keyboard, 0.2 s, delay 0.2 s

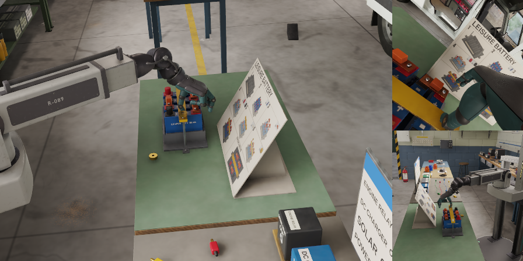R -40 806 1410, 0 100 0, 100 0 9, 77, tips 20 1 122, 23 92 122, 6 93 123, -8 31 78, -19 33 70. Base. Camera 949, -3 54 84, 100 5 0

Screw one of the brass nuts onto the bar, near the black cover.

> a1 s11 x4 thumb -4 0 0
